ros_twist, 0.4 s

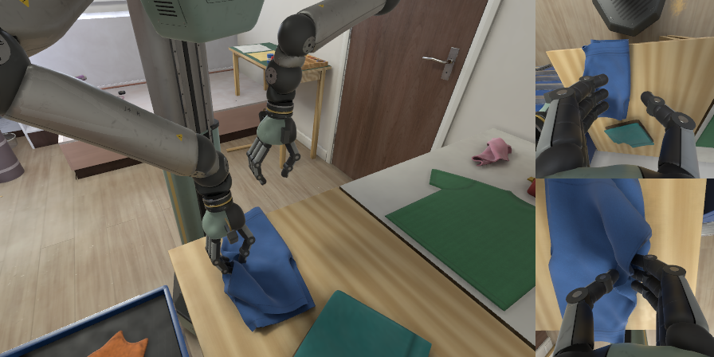R 325 -301 47, 26 -8 -96, -49 -87 -6, 15, tips 0 -17 145, 23 16 146, 0 16 146, -23 16 147. L 311 -118 182, -1 -14 -99, 61 79 -12, 47, tips 0 33 145, 23 -32 147, 0 -32 147, -23 -32 147. Base. Camera 624 -618 594, -44 67 -59, 84 55 0

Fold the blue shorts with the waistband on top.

right_twist: {linear: {x: 0.012, y: -0.026, z: 0.032}, angular: {x: 0.22, y: 0.14, z: -0.36}}
right_gripper: {position: 0.022}
right_thumb: {thumb_x: 0.000, thumb_y: -0.008, thumb_z: 0.000}
right_index: {index_x: 0.000, index_y: 0.007, index_z: 0.000}
right_middle: {middle_x: 0.000, middle_y: 0.007, middle_z: 0.000}
right_ring: {ring_x: 0.000, ring_y: 0.006, ring_z: 0.000}
left_twist: {linear: {x: 0.000, y: 0.000, z: 0.000}, angular: {x: 0.00, y: 0.00, z: 0.00}}
left_gripper: {position: 0.048}
left_thumb: {thumb_x: 0.000, thumb_y: 0.000, thumb_z: 0.000}
left_index: {index_x: 0.000, index_y: 0.000, index_z: 0.000}
left_middle: {middle_x: 0.000, middle_y: 0.000, middle_z: 0.000}
left_ring: {ring_x: 0.000, ring_y: 0.000, ring_z: 0.000}
cmd_vel: {linear: {x: 0.000, y: 0.000}, angular: {z: 0.000}}
